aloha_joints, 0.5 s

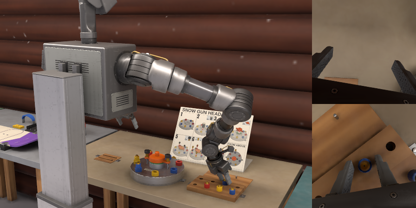R joints 62 51 -114 98 -25 -46 -42, 487 -394 43, 45 -15 -88, -31 -95 0, 40. L joints 83 39 -114 109 -51 -40 -28, 548 260 174, 47 0 -88, 0 -100 0, 110. Torso joints 925. Base. Camera -961 -1136 788, 76 60 -23, 62 -79 -1
[1.440, 0.677, -1.991, 1.897, -0.893, -0.695, -0.490, 1.00, 1.078, 0.893, -1.990, 1.712, -0.444, -0.806, -0.735, 0.37, 0.925, 0.000, 0.000, 0.000]

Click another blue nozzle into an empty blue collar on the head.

[1.440, 0.677, -1.991, 1.897, -0.893, -0.695, -0.490, 1.00, 1.068, 0.895, -1.998, 1.698, -0.403, -0.790, -0.765, 0.11, 0.925, 0.000, 0.000, 0.000]
